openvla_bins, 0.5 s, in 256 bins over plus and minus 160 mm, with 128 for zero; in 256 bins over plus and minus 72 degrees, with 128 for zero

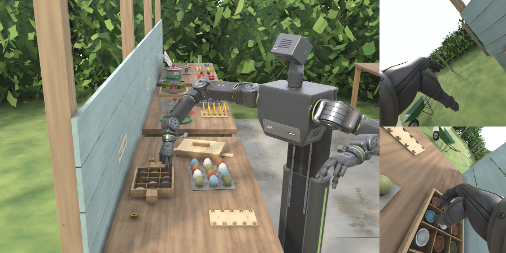R -95 190 1885, -4 95 32, -9 31 -95, 28, tips 12 19 104, 20 60 105, 5 60 105, -9 34 55, -18 32 50. L 432 172 1259, -47 88 -6, 66 40 64, 81, tips 13 11 103, 20 -89 104, 5 -90 105, -8 -34 56, -18 -32 50. Base. Camera 882, 0 -95 -32

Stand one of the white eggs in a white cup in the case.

190 120 156 128 144 133 138 128 126 128 128 130 128 128 131 128 128 128 128 128 128 128 128 128 128 128 128 128 255 128 128 128 128 128 128 128 128 128 128 128 128 128 128 128 128 128 128
